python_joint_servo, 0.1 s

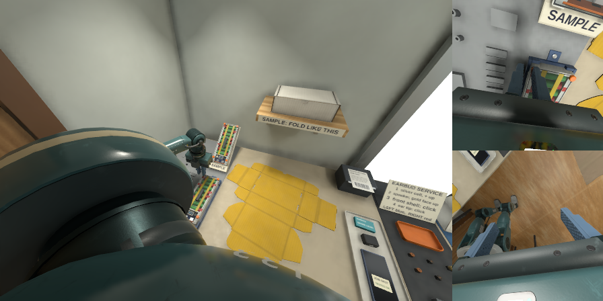R joints 31 106 -7 123 -64 102 -149, 282 -397 399, 0 0 -100, 0 -100 0, 110. L joints -14 56 9 98 -124 87 27, 327 493 52, 1 0 -100, 43 -90 0, 16. Torso joints 479. Base. Head 47 41. Camera 84 59 613, 51 55 -66, 73 -68 0
right.servo_j([0.534, 1.857, -0.114, 2.147, -1.117, 1.785, -2.609])
right.gripper.move(0.110)
left.servo_j([-0.250, 0.973, 0.159, 1.715, -2.162, 1.521, 0.472])
left.gripper.move(0.016)
torso.move(0.479)
base.move(0.000, 0.000, 0.000)
head.move(0.819, 0.720)

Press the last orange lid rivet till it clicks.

right.servo_j([0.501, 1.856, -0.077, 2.143, -1.113, 1.789, -2.602])
left.servo_j([-0.246, 0.971, 0.143, 1.706, -2.167, 1.518, 0.477])
torso.move(0.477)
head.move(0.818, 0.720)
